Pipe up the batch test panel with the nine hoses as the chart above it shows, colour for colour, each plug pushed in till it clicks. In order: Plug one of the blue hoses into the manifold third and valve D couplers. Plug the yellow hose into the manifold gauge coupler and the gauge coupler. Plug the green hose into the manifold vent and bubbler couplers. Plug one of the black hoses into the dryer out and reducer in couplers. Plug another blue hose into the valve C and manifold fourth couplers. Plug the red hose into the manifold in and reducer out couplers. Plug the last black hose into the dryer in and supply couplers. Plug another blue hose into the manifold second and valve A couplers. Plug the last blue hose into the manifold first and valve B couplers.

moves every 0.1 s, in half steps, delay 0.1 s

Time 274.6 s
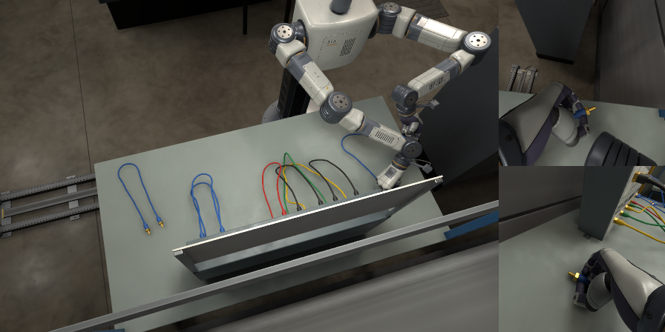C567 R651838363524589461415500447008t518530606i518563608m506543574r490540566l478539560e588781431 L672814411502563422430445454003t518467607i518443609m507455562r490457555l478458550e716756482

Ri500495500
Ri500495501
hold
Ri500498500
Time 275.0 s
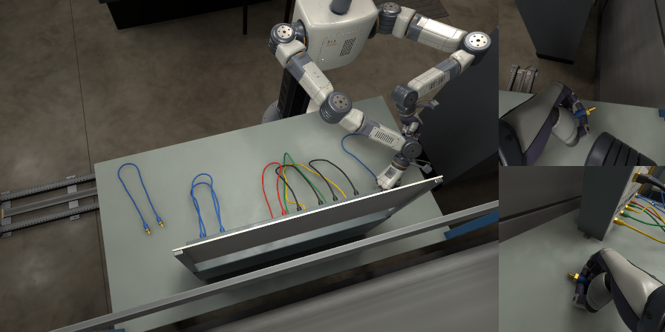C567 R651838363524589461415500447008t518527606i519556608m506543574r490540566l478539560e588782431 L672814411502563422430445454003t518467607i518443609m507455562r490457555l478458550e716756482

Rt500508498i501494496m500500499r500500498l501500499 Lt499493496l500500501
Rt501517494i503487491m500500497r500500497l501500497
Rt502523490i504482486
Rt502520490m500500497r500500497 L500500500
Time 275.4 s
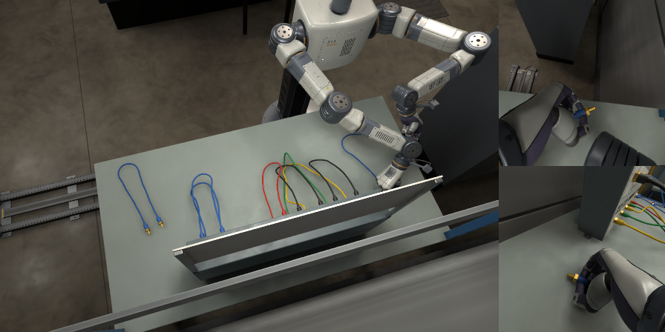C567 R651838363524589461415500447005t518529606i519555607m506543574r490540565l479539559e588782431 L672814411502563422430445454003t518467607i518443609m507455562r490457555l478458551e716756482

R500504500t502521489i505479485m500500497r500500497l501501497
Rm500500497
Rm500500497r500500497
Rm500500497r500501497l500500498
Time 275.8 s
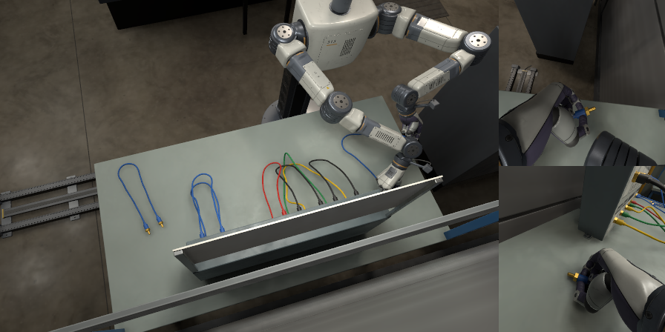C567 R651838363524589461415500447002t518533606i519556608m507544569r490540561l479540555e588782431 L672814411502563422430445454003t517467607i518443609m507455562r490456555l478458551e716756482

R500496500
R500458500t502519488m500500497r500501497l500500498
R499418498t502517489i505479485m500500497l500501498
R498396499t501514492i504482488r500501498
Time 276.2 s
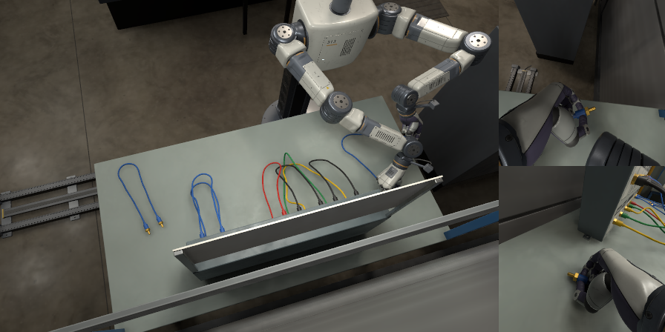C567 R652835363524589462415500447002t518533607i518556609m507544566r490541558l479540553e588780430 L672814411502563422430445454003t517467607i518443609m507455562r490456555l478458551e716756482

R492398502501500498500t501511493i504483490m500501498r500501498 L493494498500502500500
R473404501502502493500t500506495i503486492l500501499 L468474482500508500500
R450416500502504487500t500508495i503485491r500501499 L442452465501512498500
R425432501503506482500t500510494i504483489 L429440456503516495500
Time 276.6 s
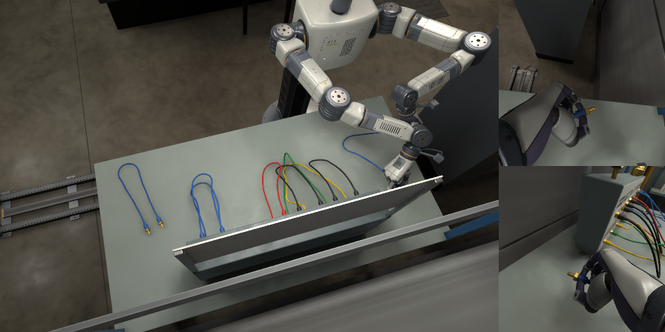C567 R649814364526589462415502447003t518533607i518557609m507545563r490542556l478541551e581767425 L670811410500563422429445456003t517467607i518443609m507455562r490456555l478458551e714755481

R411446503502506479500t500512492i504481486e381482455 L428440458503516495500
R408452506504506476500t501515491i505479485 L432442459503516495500
R409452508504506476500t501517490i505478483 L434442459503516495500
R408450506504508476500t502519488i506476481 L432440459503516495500
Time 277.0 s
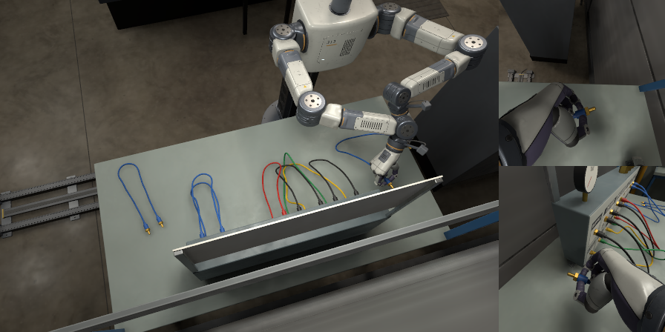C567 R632800364537585462414516451003t518533606i519557609m507545563r490543556l478542550e557762416 L654799401494564424422449463003t517467607i518443609m507455562r490456555l478458551e704748471

R407452504504508476500 L430440460503516495500
R406452504504508478500 L430440458501516496500
R406452506504506478500i506477482 L431442457501516496500
R408452506504506476500 L431440457501516496500e433466476
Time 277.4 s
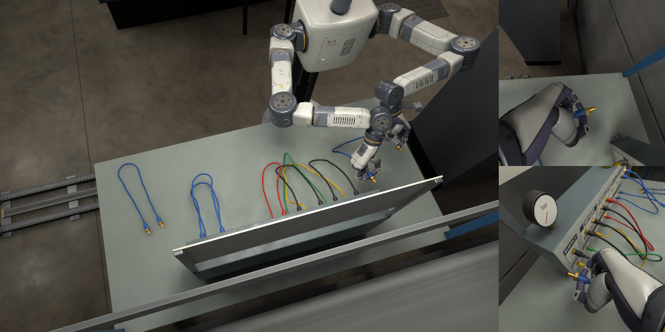C567 R613790366549578461416531456002t518533606i518557609m507545563r490543556l478542550e533760414 L639786392487566426417452472003t517467607i518443609m507455562r490456555l478458551e691742463

R410454505504508476500 L432442459503516495500t501492496i504516489
R408452506504508478500t501516490i505478484 L433440461503516495500t500493497i503515490
R410452505504506478500t500511493i504482487m500501499r499501499l500501500 L440448465501514498500t501492496i504516489
R410454507504506478500t500507496i503485491m500501498l500501499 L465470479499508498500t501489494i504517488
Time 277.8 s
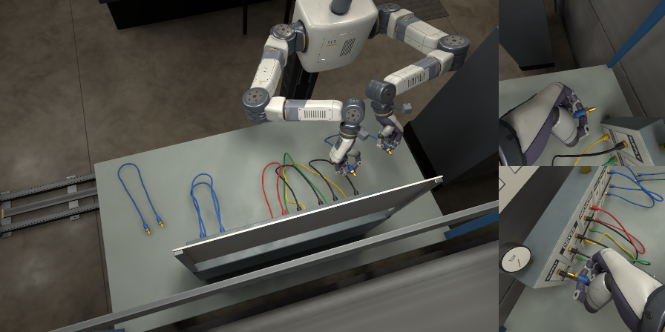C567 R594779367560569459420546462002t518533606i518557609m507545563r490543556l478542550e512760419 L624774383481568430412456481003t517468607i518443609m507455562r490456555l478458551e676735458

R423460506503506480500t500506496m500501499 Lt502487492i504519486
R457476504l501500500 Lt501488493i504518487
R488492501501500496500m500500501 Lt501493496i503514491m500500499l501500499
hold
